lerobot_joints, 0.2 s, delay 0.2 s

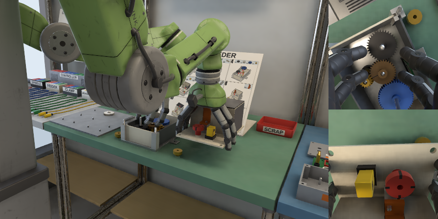R joints -1 -44 57 93 134 128 45, 359 -196 66, 7 0 -100, 1 100 0, 124, tips 18 -71 147, 18 68 147, -18 69 147, -18 -70 146. L joints -32 -12 61 50 115 156 28, 379 2 69, -25 13 -96, 47 88 0, 41, tips 18 29 147, 18 -29 147, -18 -29 147, -18 29 146. Torso joints 816. Base. Camera -265 -447 335, 82 50 -29, 53 -85 3
{"right_j1.pos": -0.6, "right_j2.pos": -44.0, "right_j3.pos": 57.1, "right_j4.pos": 93.3, "right_j5.pos": 134.0, "right_j6.pos": 128.1, "right_j7.pos": 45.1, "right_grip.pos": 98, "right_thumb_x.pos": 18.4, "right_thumb_y.pos": -71.5, "right_thumb_z.pos": 146.6, "right_index_x.pos": 18.4, "right_index_y.pos": 68.3, "right_index_z.pos": 146.8, "right_middle_x.pos": -18.4, "right_middle_y.pos": 68.5, "right_middle_z.pos": 146.8, "right_ring_x.pos": -18.4, "right_ring_y.pos": -70.4, "right_ring_z.pos": 146.3, "left_j1.pos": -32.5, "left_j2.pos": -11.6, "left_j3.pos": 61.4, "left_j4.pos": 49.8, "left_j5.pos": 114.7, "left_j6.pos": 155.5, "left_j7.pos": 27.9, "left_grip.pos": 33, "left_thumb_x.pos": 18.4, "left_thumb_y.pos": 28.6, "left_thumb_z.pos": 146.7, "left_index_x.pos": 18.4, "left_index_y.pos": -28.8, "left_index_z.pos": 146.5, "left_middle_x.pos": -18.4, "left_middle_y.pos": -28.7, "left_middle_z.pos": 146.6, "left_ring_x.pos": -18.4, "left_ring_y.pos": 29.0, "left_ring_z.pos": 146.5, "t1.pos": 815.9, "forward.pos": 0.0, "left.pos": 0.0, "turn_left.pos": 0.0}

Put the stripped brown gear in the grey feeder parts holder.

{"right_j1.pos": -0.6, "right_j2.pos": -44.4, "right_j3.pos": 57.0, "right_j4.pos": 94.2, "right_j5.pos": 134.3, "right_j6.pos": 127.7, "right_j7.pos": 45.4, "right_grip.pos": 86, "right_thumb_x.pos": 18.4, "right_thumb_y.pos": -43.7, "right_thumb_z.pos": 151.6, "right_index_x.pos": 18.4, "right_index_y.pos": 23.3, "right_index_z.pos": 149.8, "right_middle_x.pos": -18.4, "right_middle_y.pos": 19.3, "right_middle_z.pos": 148.8, "right_ring_x.pos": -18.4, "right_ring_y.pos": -15.4, "right_ring_z.pos": 148.2, "left_j1.pos": -32.6, "left_j2.pos": -11.2, "left_j3.pos": 59.7, "left_j4.pos": 50.8, "left_j5.pos": 115.6, "left_j6.pos": 154.4, "left_j7.pos": 29.0, "left_grip.pos": 30, "left_thumb_x.pos": 18.4, "left_thumb_y.pos": 25.6, "left_thumb_z.pos": 146.7, "left_index_x.pos": 18.4, "left_index_y.pos": -25.8, "left_index_z.pos": 146.5, "left_middle_x.pos": -18.4, "left_middle_y.pos": -25.7, "left_middle_z.pos": 146.6, "left_ring_x.pos": -18.4, "left_ring_y.pos": 26.0, "left_ring_z.pos": 146.5, "t1.pos": 816.0, "forward.pos": 0.1, "left.pos": 0.1, "turn_left.pos": 0.0}
